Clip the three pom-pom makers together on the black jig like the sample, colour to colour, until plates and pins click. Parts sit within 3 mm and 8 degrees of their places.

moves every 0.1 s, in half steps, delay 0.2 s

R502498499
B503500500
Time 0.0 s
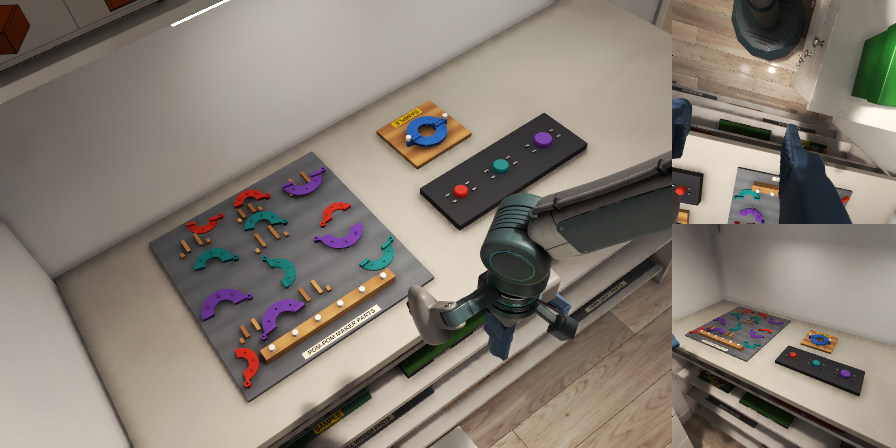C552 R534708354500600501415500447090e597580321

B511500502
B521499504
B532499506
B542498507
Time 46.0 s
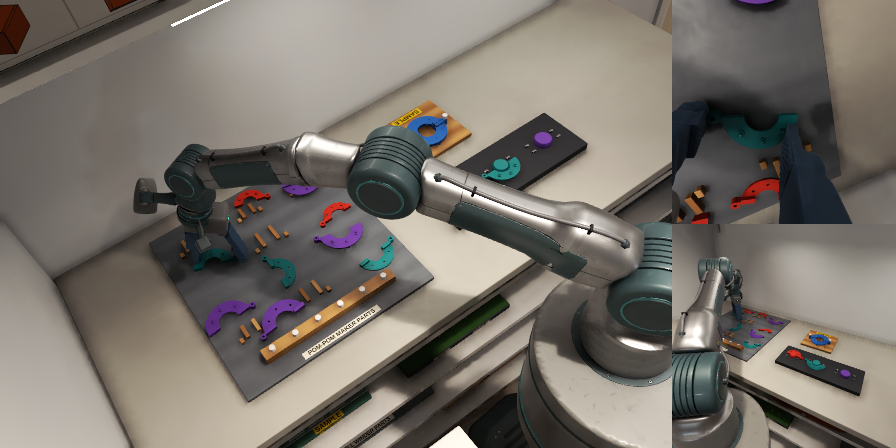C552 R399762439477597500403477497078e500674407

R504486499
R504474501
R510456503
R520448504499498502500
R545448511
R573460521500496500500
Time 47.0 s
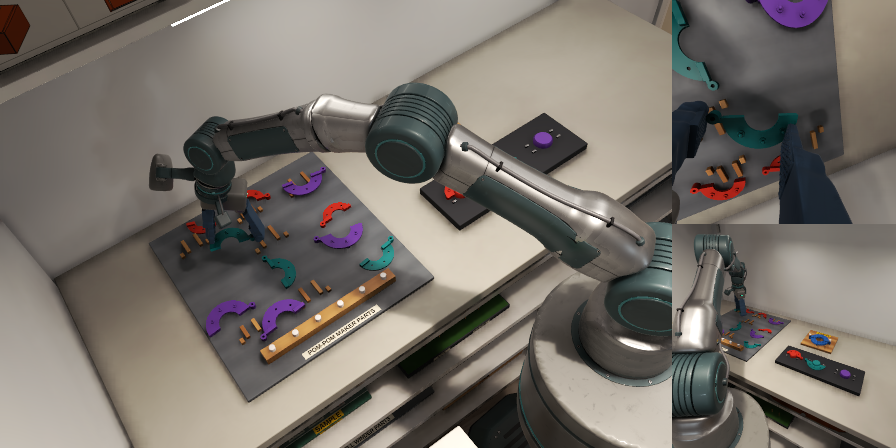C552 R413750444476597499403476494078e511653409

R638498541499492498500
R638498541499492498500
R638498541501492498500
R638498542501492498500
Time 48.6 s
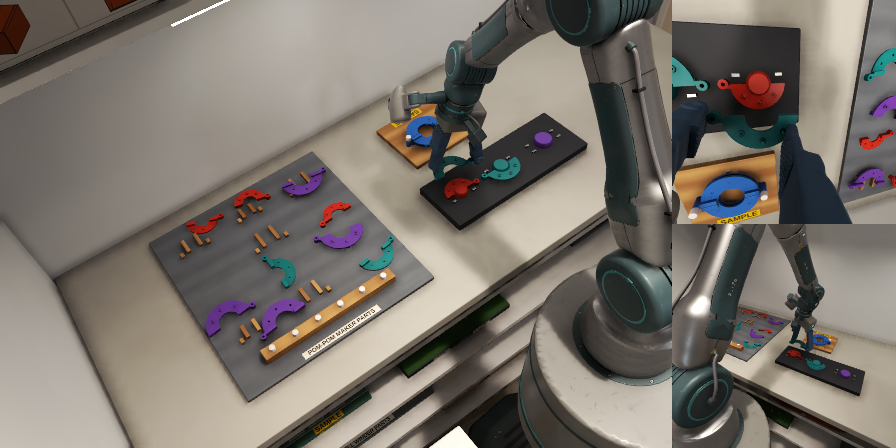C552 R527749479477597494407476472078e569617424

R570512525499496498500
R542518514501498498500
R517520505
R506518500
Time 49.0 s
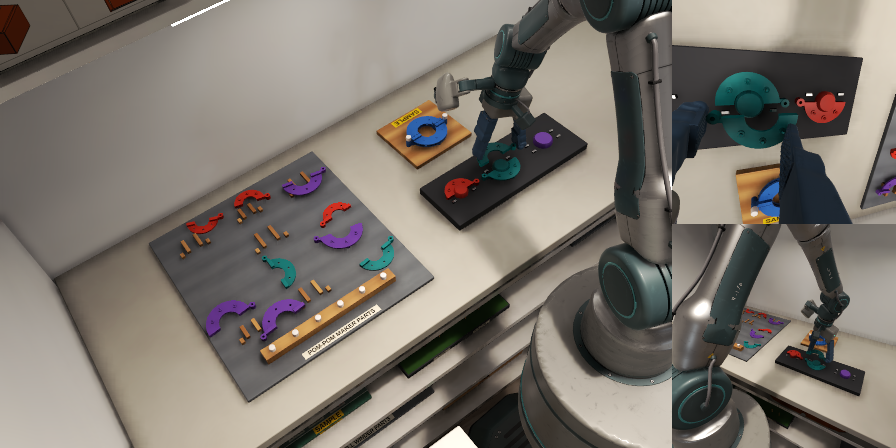C552 R548751486478597492408476468078e578618428

hold
hold
hold
R499498498
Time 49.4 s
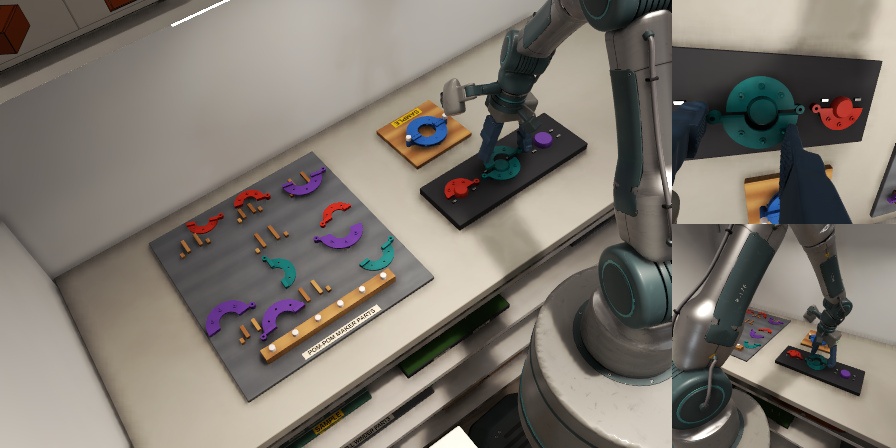C552 R551755487479597493408477468078e579620431

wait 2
R497498497
R495498496
hold
R499498496
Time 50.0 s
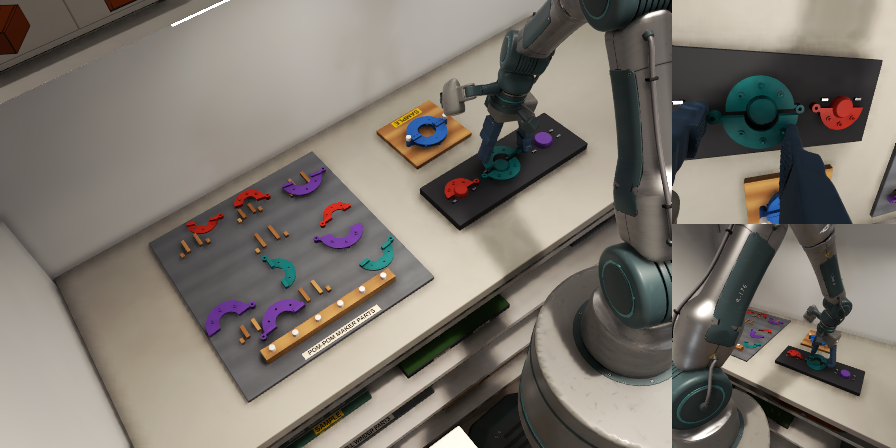C552 R550755487479597493408477468078e578620431

hold
hold
R500504500
R500510500498498499500
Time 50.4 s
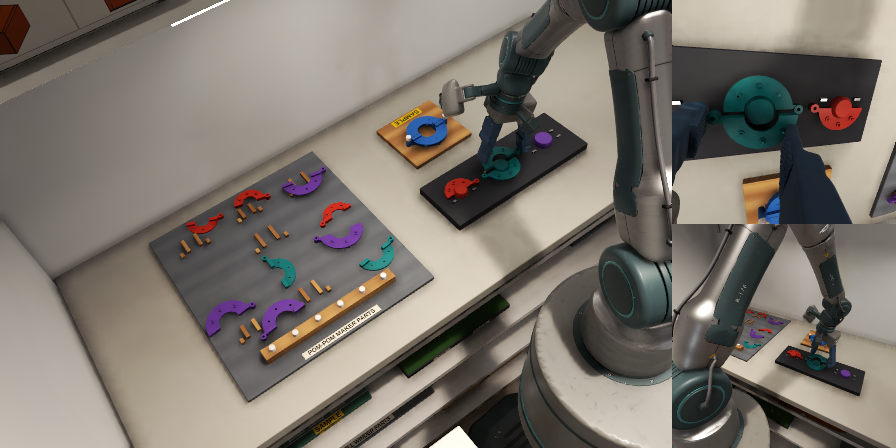C552 R550755487478597493408477468078e578620431

R501512498
R501508498
R501504496
R502502494
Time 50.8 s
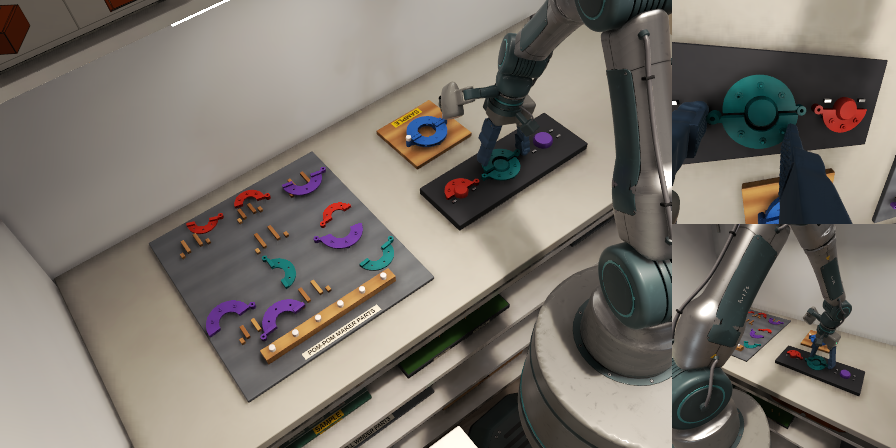C552 R550757487479597492408477467078e578621433

R502502494
R501504496
R501506498
R501508498
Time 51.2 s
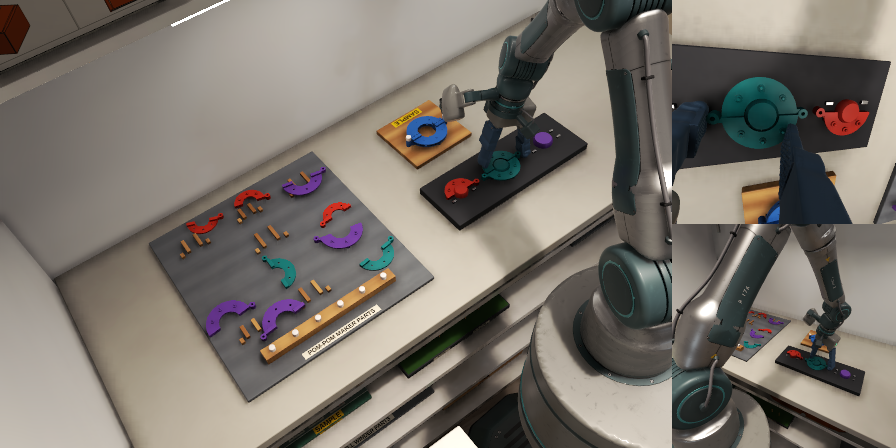C552 R550758487479597492408477468078e578622433

hold
hold
R501502498499500502510
R501502498499500502503
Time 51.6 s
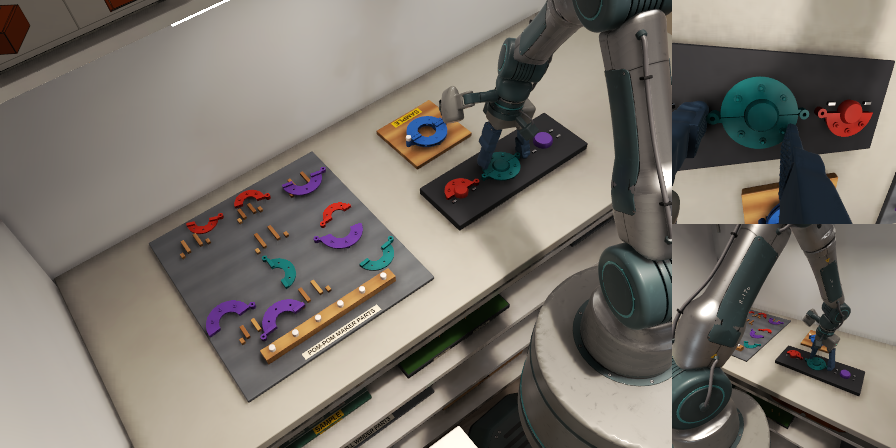C552 R550759487479597492408478467078e578622434

R501500496
R501492496
R499482496
R493470494500504500500
